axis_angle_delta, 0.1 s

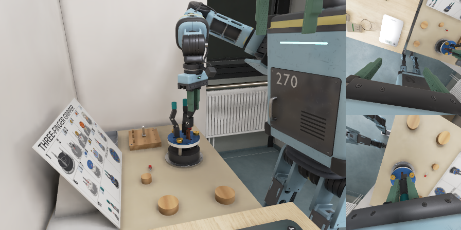R 380 -153 235, 1 0 -100, 86 51 0, 19. L 335 183 481, 0 0 -100, 0 -100 0, 110. Base. Camera 663 554 473, -26 -91 -33, -96 29 -4

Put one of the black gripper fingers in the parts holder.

right position: 1.7 2.9 1.0; rotation: 0.01 0.00 1.00 14.1; gripper: 0.0
left position: 0.0 0.1 0.0
base: 0.0 0.0 0.0
